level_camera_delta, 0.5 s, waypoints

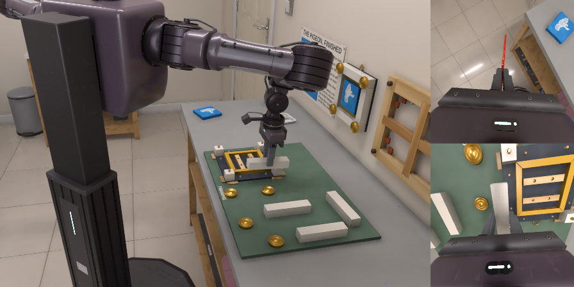R 178 629 1063, -4 100 -1, -18 0 98, 29. L -366 527 1539, 16 91 39, 92 0 -39, 3. Base. Camera 725, 0 47 88, 100 -1 0

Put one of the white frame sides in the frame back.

R457499516500498502471 L500500500500500500497 B500500500
